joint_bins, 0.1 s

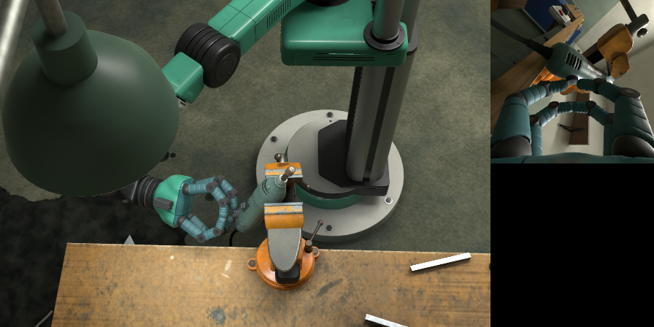R joints -52 83 34 86 109 -164, 241 615 51, -94 33 10, -18 -72 67, 11, tips 18 -13 130, 18 14 131, -18 5 129, -18 -5 129. Torso joints 683. Camera 154 1187 1180, 5 -52 -85, -100 -4 -3

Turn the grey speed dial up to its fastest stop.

128 128 127 128 128 128 34 128 126 129 128 130 128 128 130 128 128 126 128 128
